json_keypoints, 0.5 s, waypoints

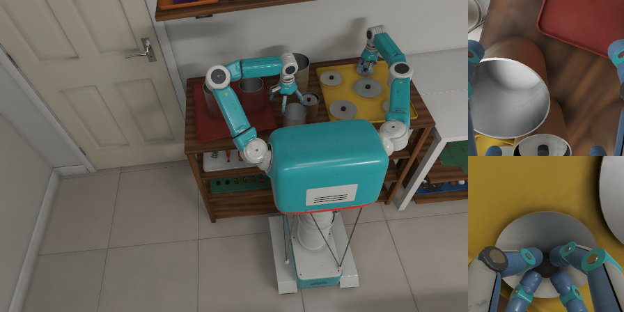R 655 -370 25, 2 2 -100, 1 100 2, 14, tips 0 -13 122, 14 0 123, 0 15 123, -14 0 123. L 360 98 158, 6 0 -100, 34 94 2, 126, tips 0 71 123, 71 0 123, 0 -71 123, -71 0 123. Base. Camera -740 289 1267, 60 5 -80, -6 -99 -11
{"right": {"points": [652.8, -372.8, 145.1, 654.9, -387.3, 24.7, 655.1, -352.9, 25.5], "thumb": [0.0, -13.2, 122.2], "index": [13.5, 0.0, 122.6], "middle": [0.0, 14.6, 122.7], "ring": [-13.9, 0.0, 123.1]}, "left": {"points": [353.3, 97.3, 278.0, 384.9, 166.4, 159.8, 335.3, 29.0, 156.5], "thumb": [0.0, 70.9, 123.2], "index": [70.5, 0.0, 123.2], "middle": [0.0, -71.2, 123.3], "ring": [-71.0, 0.0, 123.5]}, "base": [0.0, 0.0, 0.000]}

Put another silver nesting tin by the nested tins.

{"right": {"points": [640.5, -355.3, 170.2, 642.2, -362.8, 50.1, 642.3, -342.8, 50.5], "thumb": [0.0, -1.1, 115.2], "index": [-5.5, 0.0, 111.6], "middle": [0.0, -4.6, 111.5], "ring": [8.3, 0.0, 109.9]}, "left": {"points": [448.1, 182.3, 303.3, 475.0, 251.7, 184.2, 425.3, 114.3, 182.5], "thumb": [0.0, 70.7, 122.6], "index": [70.3, 0.0, 122.9], "middle": [0.0, -70.3, 123.6], "ring": [-70.8, 0.0, 123.7]}, "base": [0.1, 0.0, 0.000]}
